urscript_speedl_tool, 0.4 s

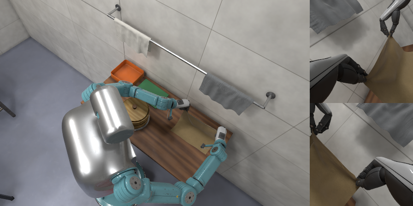R 463 1209 505, 21 87 45, 35 -50 79, 0, tips 14 42 124, 19 51 126, 5 50 125. L 272 1208 657, 35 93 13, -88 37 -31, 0, tips 13 -45 125, 24 -49 125, 4 -49 126. Base. Camera 1372, 5 87 50, 100 -6 0

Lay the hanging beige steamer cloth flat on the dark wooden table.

speedl(in_tool([-0.010, 0.003, 0.063, 0.00, 0.00, 0.00]), a=5) # right
rq_move(255) # right
set_thumb([0.000, 0.000, 0.000]) # right
set_index([0.000, 0.000, 0.000]) # right
set_middle([0.000, 0.000, 0.000]) # right
speedl(in_tool([-0.020, -0.009, 0.063, 0.00, 0.00, 0.00]), a=5) # left
rq_move(255) # left
set_thumb([0.000, 0.000, 0.000]) # left
set_index([0.000, 0.000, 0.000]) # left
set_middle([0.000, 0.000, 0.000]) # left
set_base([0.000, 0.000, 0.000])
